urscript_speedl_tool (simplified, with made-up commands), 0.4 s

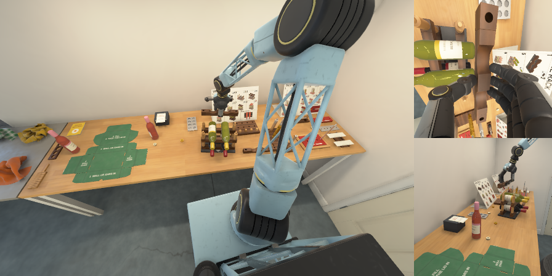R 90 637 749, 1 95 31, 2 -31 95, 24, tips 0 -24 176, 30 21 178, 0 23 178, -30 21 178. Base. Camera 922, 0 78 62, 100 0 0

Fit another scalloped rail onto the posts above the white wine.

speedl(in_tool([0.000, -0.001, 0.002, 0.00, -0.01, -0.02]), a=5)
rq_move(240)
set_thumb([0.000, 0.000, 0.000])
set_index([0.000, 0.000, 0.000])
set_middle([0.000, 0.000, 0.000])
set_ring([0.000, 0.000, 0.000])
set_base([0.000, 0.000, 0.000])
